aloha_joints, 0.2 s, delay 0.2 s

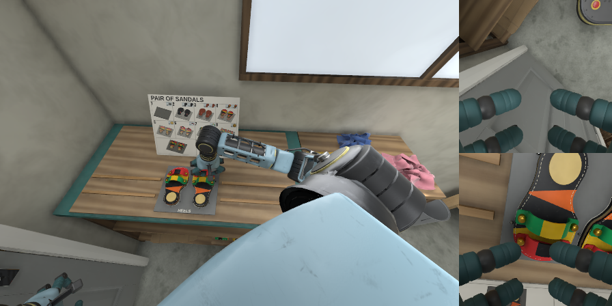R joints 16 37 -32 110 38 -93 -22, 435 -202 968, 13 5 -99, 48 87 11, 21, tips 19 -19 109, 19 19 109, -19 19 109, -19 -19 109. L joints -18 8 13 128 13 -101 -6, 343 315 962, 17 0 -98, -98 0 -17, 22, tips 19 19 109, 19 -19 109, -19 -19 109, -19 19 109. Torso joints 873. Base. Head -40 53. Camera 109 -48 1565, 46 -39 -80, -64 -77 0
[-0.321, 0.139, 0.227, 2.233, 0.232, -1.762, -0.098, 0.19, 0.019, 0.019, 0.109, 0.019, -0.019, 0.109, -0.019, -0.019, 0.109, -0.019, 0.019, 0.109, 0.279, 0.639, -0.564, 1.925, 0.657, -1.630, -0.392, 0.19, 0.019, -0.019, 0.109, 0.019, 0.019, 0.109, -0.019, 0.019, 0.109, -0.019, -0.019, 0.109, 0.873, 0.000, 0.000, 0.000, -0.697, 0.926]

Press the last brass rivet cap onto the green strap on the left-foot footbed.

[-0.321, 0.139, 0.226, 2.232, 0.230, -1.762, -0.097, 0.19, 0.019, 0.019, 0.109, 0.019, -0.019, 0.109, -0.019, -0.018, 0.109, -0.019, 0.018, 0.108, -0.127, 0.763, -0.224, 2.148, 0.650, -1.588, 0.144, 0.19, 0.019, -0.019, 0.109, 0.019, 0.019, 0.109, -0.019, 0.019, 0.109, -0.019, -0.019, 0.109, 0.873, 0.000, 0.000, 0.000, -0.695, 0.926]
